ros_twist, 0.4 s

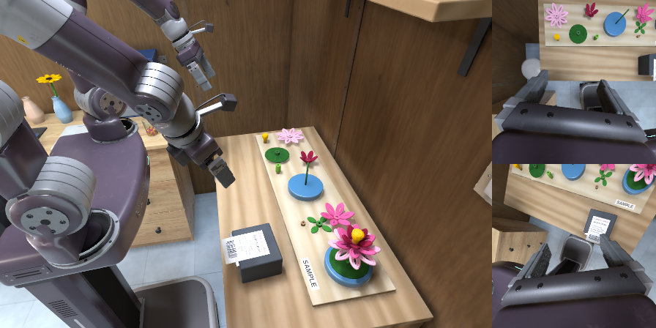R 319 -110 336, 27 32 -91, 47 -87 -17, 94. L 357 331 345, 42 -8 -90, -23 -97 -2, 94. Base. Camera 314 -562 699, 13 76 -63, 98 -21 -5

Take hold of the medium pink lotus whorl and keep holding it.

right_twist: {linear: {x: 0.169, y: 0.009, z: -0.126}, angular: {x: -0.04, y: -0.07, z: -0.07}}
right_gripper: {position: 0.094}
left_twist: {linear: {x: 0.001, y: 0.000, z: 0.000}, angular: {x: 0.00, y: 0.00, z: 0.00}}
left_gripper: {position: 0.094}
cmd_vel: {linear: {x: 0.000, y: 0.000}, angular: {z: 0.000}}
